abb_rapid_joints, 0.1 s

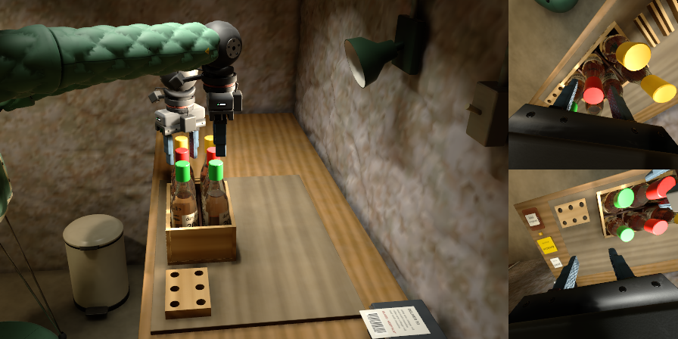R joints -31 130 40 101 123 -86 37, 726 -399 342, 0 0 -100, 7 100 0, 56. L joints 102 6 -83 94 -78 97 -155, 658 -233 246, 0 0 -100, 90 44 0, 56. Torso joints 523. Camera 582 -1369 756, 20 88 -43, 98 -21 3
T_ROB_R: MoveAbsJ [-30.7,129.6,40.4,100.9,122.7,-86.0,37.5], vmax, fine, tool0;
T_ROB_R: g_MoveTo 56.0;
T_ROB_L: MoveAbsJ [102.1,6.4,-83.1,93.6,-77.9,96.8,-155.0], vmax, fine, tool0;
T_ROB_L: g_MoveTo 55.5;
Set_torso [522.7];

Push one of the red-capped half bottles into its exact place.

T_ROB_L: MoveAbsJ [104.2,6.2,-81.2,92.1,-75.8,99.1,-155.5], vmax, fine, tool0;
